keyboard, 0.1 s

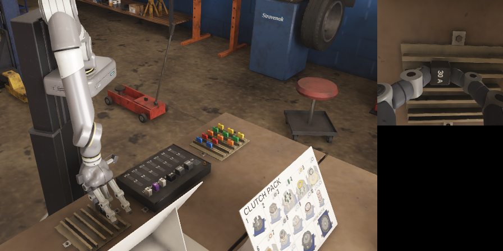R -292 930 1010, 5 100 -4, 75 -7 -66, 21, tips 0 -23 175, 30 120 161, 0 21 177, -30 119 162. Base. Camera 983, 1 52 86, 100 -2 0

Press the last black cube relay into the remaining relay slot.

> d3 r16 w2 x15 index 0 -3 2 ring 0 -2 2
